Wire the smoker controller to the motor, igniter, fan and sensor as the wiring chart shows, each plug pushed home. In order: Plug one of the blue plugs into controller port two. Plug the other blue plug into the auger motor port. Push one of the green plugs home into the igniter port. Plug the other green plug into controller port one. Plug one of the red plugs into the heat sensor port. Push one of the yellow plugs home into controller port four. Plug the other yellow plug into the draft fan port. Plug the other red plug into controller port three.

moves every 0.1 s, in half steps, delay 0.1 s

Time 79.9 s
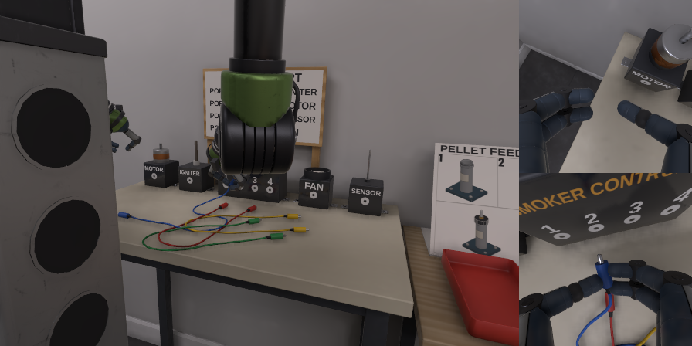C513 R480565482518587545589505455005t500489625i512511629m488511629e499514364 L387543514496584553600505500026t500522630i512479631m488479631e394514403

R505508511476502510500
R505510511472502512500
R505510513472502510500
R505510513472502510500
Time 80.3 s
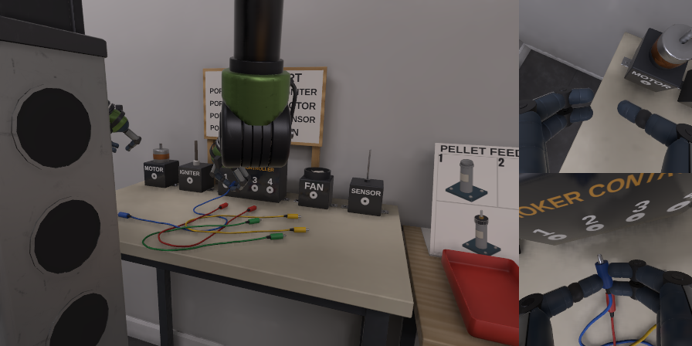C513 R481567484513593533588504453005t500489625i512511629m488511629e498513370 L387544514496584553600505500026t500522630i512479631m488479631e394514403

R505510511472504510500
R505510513472504512500
R506510515474504511500
R507508517478502509500
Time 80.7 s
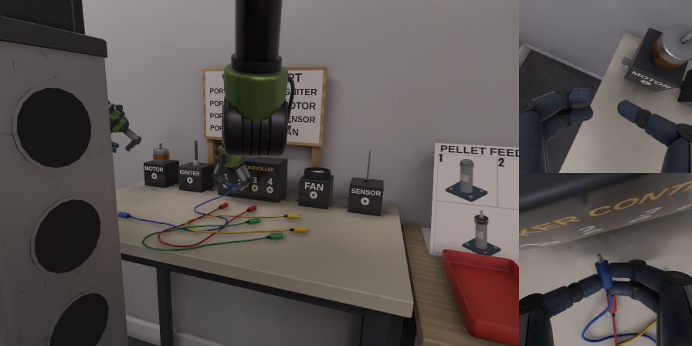C513 R482569486508598518587501451005t500489625i512511629m488511629e498510380 L387543514496584553600505500026t500522630i512479631m488479631e394514403

R508504518483500507500
R510502518491500504500
R508500518
R510498518
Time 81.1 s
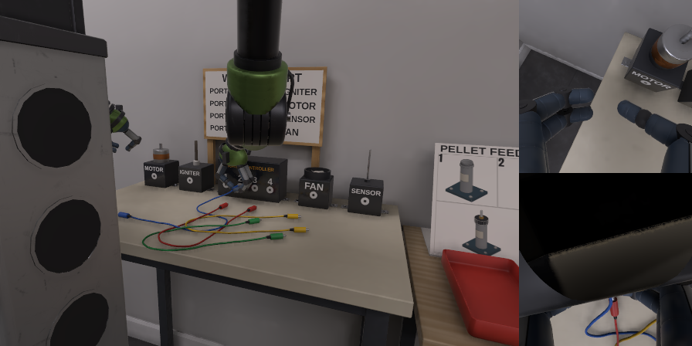C513 R483570489505600508587500450005t500489625i512511629m488511629e499507389 L387544514496584553600505500026t500522630i512479631m488479631e394514403

R508496520
R508496520
R509496522
R513494525
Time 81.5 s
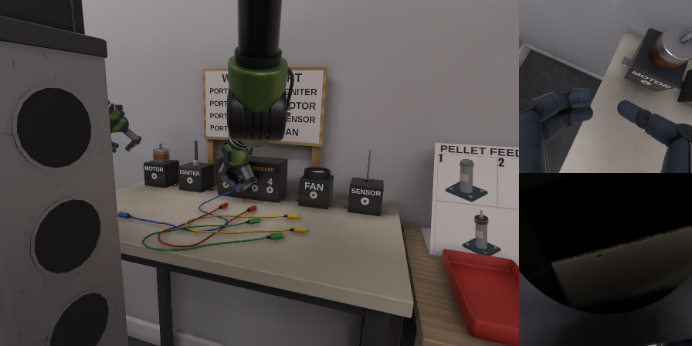C513 R483570492505600508587500450004t500490625i512511630m488511630e499506393 L387543514496584554600505500026t500522630i512479631m488479631e394514402

hold
hold
R505496507
R502496499
